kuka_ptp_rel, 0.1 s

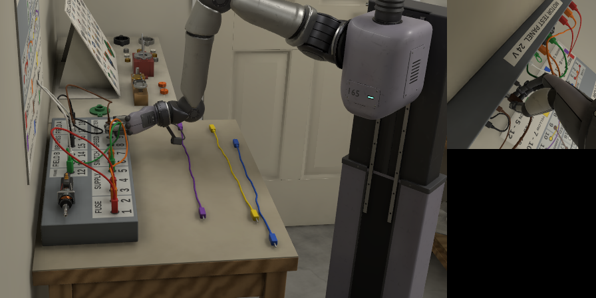R joints 124 34 -24 113 -7 77 -75, 447 -500 958, 31 -92 -24, 95 30 7, 9, tips 13 27 105, 20 48 106, 6 50 105, -8 36 48. Torso joints 817. Base. Camera 1588 753 1700, -71 -56 -42, -64 77 5

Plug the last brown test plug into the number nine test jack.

PTP_REL {A1 -0.47, A2 1.51, A3 0.30, A4 -0.76, A5 -1.83, A6 0.67, A7 2.03}
GRIP(0.0)
